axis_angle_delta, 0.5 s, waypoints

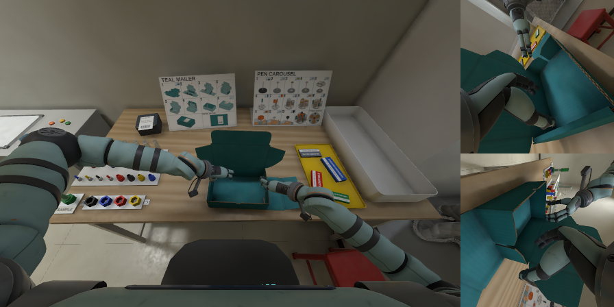R 387 -168 107, 71 -7 -70, 16 98 7, 60, tips 13 3 104, 18 75 105, 4 75 105. L 402 37 101, 23 0 -97, -21 98 -5, 61, tips 13 -3 105, 18 -78 105, 4 -76 105. Base. Head 0 49. Camera 90 -1 664, 62 0 -78, 0 -100 0

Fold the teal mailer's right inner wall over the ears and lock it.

right position: -1.0 -2.7 0.2; rotation: 0.25 0.85 -0.47 21.4; gripper: 5.9; thumb: 0.0 0.0 0.0; index: 0.0 0.0 -0.1; middle: 0.0 0.0 0.0
left position: 0.1 -4.0 -6.5; rotation: -0.11 0.65 0.75 16.5; gripper: 6.1; thumb: 0.0 0.0 0.0; index: 0.0 0.1 0.0; middle: 0.0 0.0 0.0
base: 0.0 0.0 0.0
